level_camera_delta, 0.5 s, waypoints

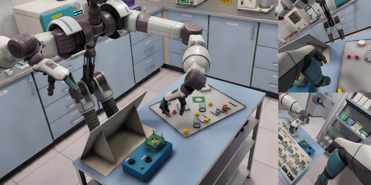R -363 611 1003, 0 100 1, 93 0 -37, 119, tips 21 -14 152, 30 130 154, 6 130 155. L 112 926 1260, 2 100 2, 96 -2 -29, 54, tips 21 -21 153, 34 -95 155, 9 -95 155. Base. Camera 1075, -5 53 85, 100 8 0

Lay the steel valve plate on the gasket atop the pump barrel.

R500500500500500500500t500500500i500500500m500500500 L563570674499462502501t500500500i500500500m500500500 B500500500
